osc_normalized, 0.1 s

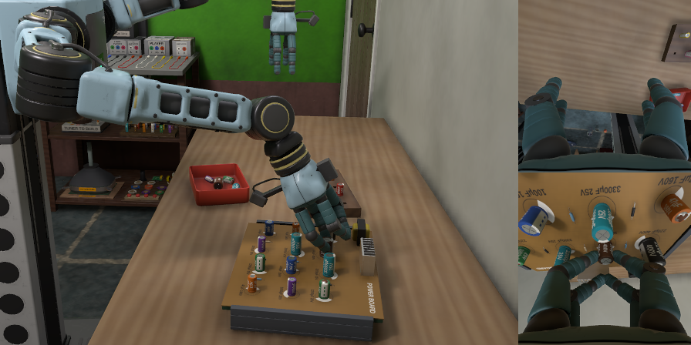R 553 -483 70, 50 -11 -86, 26 97 3, 13, tips 19 -13 130, 19 16 131, -19 5 127, -19 -5 127. L 541 179 233, 0 0 -100, 0 -100 0, 112, tips 19 66 131, 19 -66 131, -19 -66 131, -19 66 131. Base. Camera 359 -1288 480, 8 93 -35, 100 -8 2

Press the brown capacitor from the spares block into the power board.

[-0.006, 0.003, 0.026, 0.000, 0.000, 0.000, 0.99, 0.000, 0.000, 0.000, 0.000, 0.000, 0.000, 0.000, 0.000, 0.000, 0.000, 0.000, 0.000, 0.005, -0.002, -0.003, 0.000, 0.000, 0.000, -1.00, 0.000, 0.000, 0.000, 0.000, 0.000, 0.000, 0.000, 0.000, 0.000, 0.000, 0.000, 0.000, 0.000, 0.000, 0.000]
